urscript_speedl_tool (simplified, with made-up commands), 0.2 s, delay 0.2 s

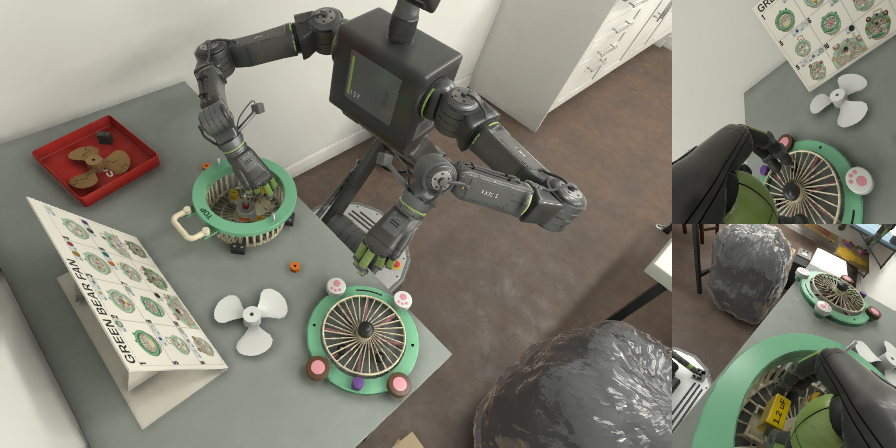R -86 881 778, 13 97 21, 69 7 -72, 28, tips 15 24 124, 24 67 125, 6 67 125, -10 43 56, -22 42 51. L 169 764 502, 0 100 0, 68 0 73, 52, tips 15 -13 124, 24 -80 125, 6 -80 125, -10 -41 66, -22 -39 60. Base. Camera 962, 9 79 60, 99 -12 0

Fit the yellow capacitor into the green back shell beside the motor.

right: speedl(in_tool([-0.010, 0.003, 0.057, 0.10, 0.10, 0.02]), a=5)
right: rq_move(219)
right: set_thumb([0.000, 0.000, 0.000])
right: set_index([0.000, 0.000, 0.000])
right: set_middle([0.000, 0.000, 0.000])
right: set_ring([0.000, 0.000, 0.000])
right: set_little([0.000, 0.000, 0.000])
left: speedl(in_tool([0.000, 0.000, 0.000, 0.00, 0.00, 0.00]), a=5)
left: rq_move(116)
left: set_thumb([0.000, 0.000, 0.000])
left: set_index([0.000, 0.000, 0.000])
left: set_middle([0.000, 0.000, 0.000])
left: set_ring([0.000, 0.000, 0.000])
left: set_little([0.000, 0.000, 0.000])
set_base([0.000, 0.000, 0.00])
